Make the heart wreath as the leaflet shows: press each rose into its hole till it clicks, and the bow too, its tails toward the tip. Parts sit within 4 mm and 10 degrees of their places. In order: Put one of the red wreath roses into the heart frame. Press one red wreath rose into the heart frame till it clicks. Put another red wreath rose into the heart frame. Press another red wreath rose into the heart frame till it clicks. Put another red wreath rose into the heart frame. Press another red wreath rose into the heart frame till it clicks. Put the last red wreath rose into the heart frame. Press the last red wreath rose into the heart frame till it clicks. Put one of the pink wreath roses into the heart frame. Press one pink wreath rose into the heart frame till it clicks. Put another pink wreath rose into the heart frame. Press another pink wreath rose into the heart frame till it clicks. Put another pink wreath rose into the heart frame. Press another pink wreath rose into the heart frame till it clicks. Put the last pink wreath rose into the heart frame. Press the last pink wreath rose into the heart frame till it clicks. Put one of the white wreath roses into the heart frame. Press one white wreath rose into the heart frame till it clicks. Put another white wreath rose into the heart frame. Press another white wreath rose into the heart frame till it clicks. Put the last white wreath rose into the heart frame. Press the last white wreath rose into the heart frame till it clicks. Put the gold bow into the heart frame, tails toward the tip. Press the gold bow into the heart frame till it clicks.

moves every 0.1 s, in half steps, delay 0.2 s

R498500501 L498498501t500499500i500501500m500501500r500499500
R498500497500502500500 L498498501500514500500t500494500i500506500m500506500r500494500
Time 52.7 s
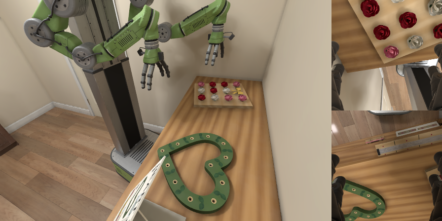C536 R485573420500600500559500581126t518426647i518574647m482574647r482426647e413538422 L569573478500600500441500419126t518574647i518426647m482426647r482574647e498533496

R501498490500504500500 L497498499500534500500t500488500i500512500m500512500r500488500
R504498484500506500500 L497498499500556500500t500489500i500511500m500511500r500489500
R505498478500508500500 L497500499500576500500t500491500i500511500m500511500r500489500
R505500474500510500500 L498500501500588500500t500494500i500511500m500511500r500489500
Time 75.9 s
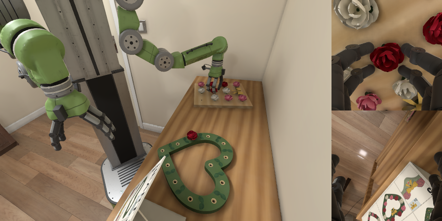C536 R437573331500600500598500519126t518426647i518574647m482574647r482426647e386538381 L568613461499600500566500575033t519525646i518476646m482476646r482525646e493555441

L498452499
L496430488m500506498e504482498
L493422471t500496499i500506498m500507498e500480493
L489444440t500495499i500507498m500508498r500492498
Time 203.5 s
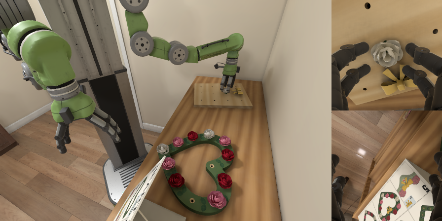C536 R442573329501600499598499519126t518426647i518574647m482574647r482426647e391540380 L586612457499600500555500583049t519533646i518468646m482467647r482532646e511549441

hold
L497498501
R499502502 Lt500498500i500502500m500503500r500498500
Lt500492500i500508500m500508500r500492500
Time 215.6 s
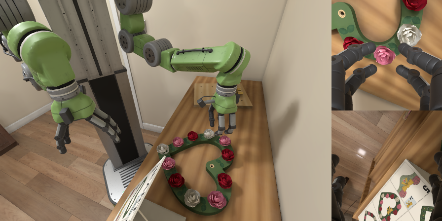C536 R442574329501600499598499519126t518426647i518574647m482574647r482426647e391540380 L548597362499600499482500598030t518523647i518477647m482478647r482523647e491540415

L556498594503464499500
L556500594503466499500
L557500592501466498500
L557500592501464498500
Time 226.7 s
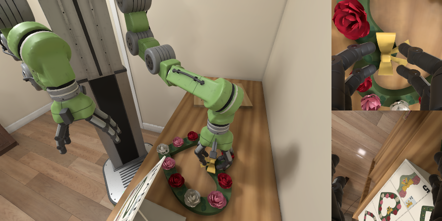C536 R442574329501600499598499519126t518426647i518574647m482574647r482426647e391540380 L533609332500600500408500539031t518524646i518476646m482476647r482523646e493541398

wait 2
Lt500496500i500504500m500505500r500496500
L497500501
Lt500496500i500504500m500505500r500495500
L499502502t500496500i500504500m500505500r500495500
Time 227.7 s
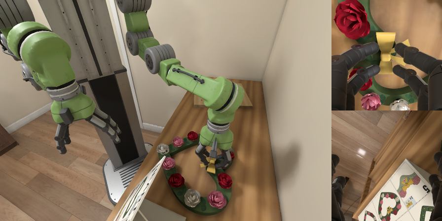C536 R442574329501600499598499519126t518426647i518574647m482574647r482426647e391540380 L533610332500600500408500539019t518517646i518482646m482483647r482517646e493541398

L500502500t500496500i500504500m500505500r500495500
L500506500t500496500i500505500m500505500r500495500
L500512500t500496500i500504500m500505500r500495500
L498520503t500498500i500504500m500505500r500495500
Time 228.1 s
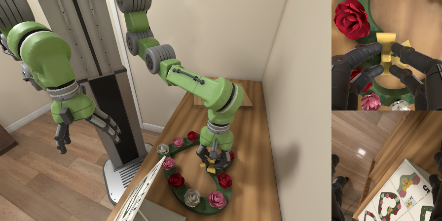C536 R442574329501600499598499519126t518426647i518574647m482574647r482426647e391540380 L534610332500600500408500539008t518512646i518487646m482490647r482510647e493541398

L498528503t500500499i500504500m500504500r500496500
L497534505t500500499
L497534505i500503501
Li500503501
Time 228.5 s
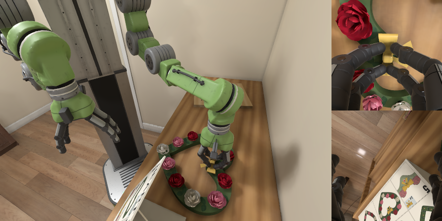C536 R441574329501600499598499519126t518426647i518574647m482574647r482426647e391540380 L534611332501600499408501539005t518512647i518491646m482493647r482507646e494541397

Li500503501
Lt500499500i500503501
L494530506i500499501m500501500r500499500
L494510506t500507501i500490502m500490502r500509502
L493482507t500522501i500472502m500471502r500527502
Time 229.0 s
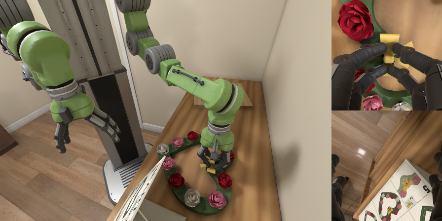C536 R441574329501600499598499519126t518426647i518574647m482574647r482426647e391540380 L534611332501600499408501538005t518514647i518493646m482495646r482507646e494541397

L499440509502502501500t500532499i500462500m500460500r500539500
L505406515500506500500t500526498i500468499m500467498r500532498
L516412544500518500500m500481498r500519498
L529434572500530500500
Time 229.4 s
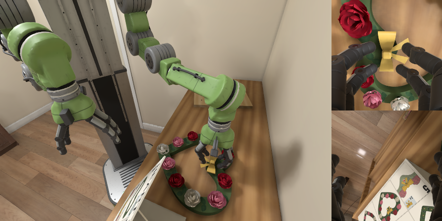C536 R442574328501600499598499518126t518426647i518574647m482574647r482426647e391540380 L534605332500600500408500539048t518534648i518470648m482471649r482529649e493539398

L540454586500536500500
L543464591502538501500i500499500
Re501498498 L545470592502538501500e503512540
Re500496500 L543470591502538501500e503518535
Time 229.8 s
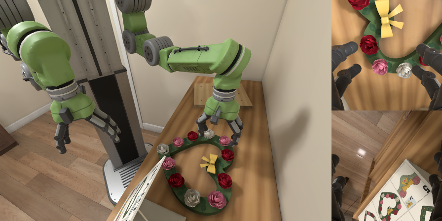C536 R442574329501600499598499519126t518426647i518574647m482574647r482426647e391540380 L541590348500600499419501559080t518548646i518452647m482453647r482548647e492535409

L542470592503540499500e502508533
L542468592503540499500e505500529
L541470591502538501500
L538470585500534500500
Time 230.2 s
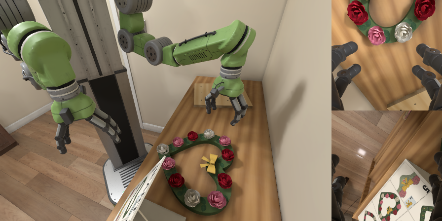C536 R442574329501600499598499519126t518426647i518574647m482574647r482426647e391539380 L549584365500600499437501577080t518548646i518452647m482452647r482548647e492538415

L530476567501528498500
L521486548503520499500
L511492524
hold
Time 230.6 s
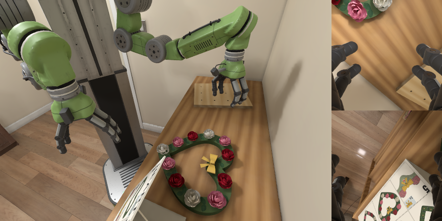C536 R442574329501600499598499519126t518426647i518574647m482574647r482426647e391539380 L558578384500600499460501592080t518548646i518452647m482452647r482548647e494537421

hold
L496498502
hold
hold
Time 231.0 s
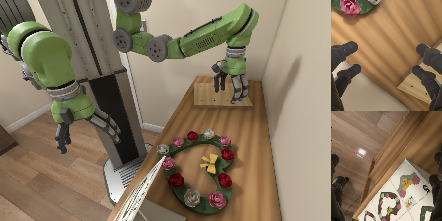C536 R442574329501600499598499519126t518426647i518574647m482574647r482426647e391539380 L559577385500600500462500592080t518548646i518452647m482452647r482548647e494537421

hold
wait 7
L499498502500502500500
hold
hold
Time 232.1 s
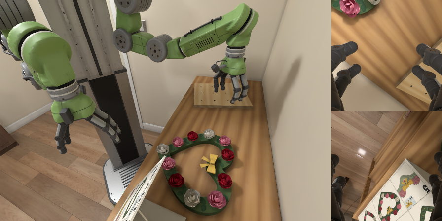C536 R442574329501600499598499519126t518426647i518574647m482574647r482426647e391539380 L559577386500600500462500592080t518548646i518452647m482452647r482548647e494537421

hold
hold
hold
hold
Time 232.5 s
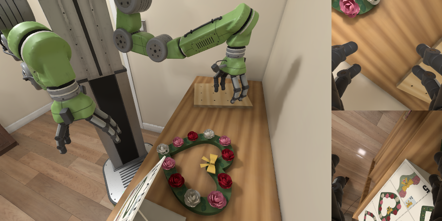C536 R442574329501600499598499519126t518426647i518574647m482574647r482426647e391539380 L559577386500600500462500593080t518548646i518452647m482452647r482548647e494537421

done
